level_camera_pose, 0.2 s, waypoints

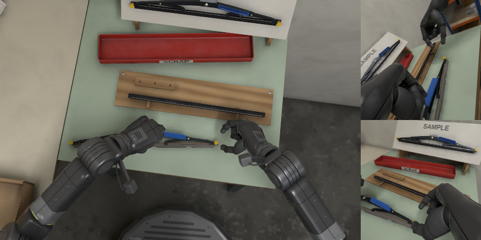R 124 1189 236, -57 82 0, 1 0 100, 17, tips 15 25 124, 15 69 125, 7 43 74, -10 40 66, -22 39 59. L -58 1192 234, 20 97 13, -80 24 -55, 0, tips 21 -44 80, 17 -47 124, 6 -43 74, -10 -41 66, -23 -38 60. Base. Camera 1272, 0 97 24, 100 0 0
R531797309443582500501500600017t500500500i500500500m500500500r500500500l500500500 L485798308520597513420524445000t500500500i500500500m500500500r500500500l500500500 B500500500

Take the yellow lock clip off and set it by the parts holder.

R529804309443582500500500600017m500500499 L489806309i499499501l500500501
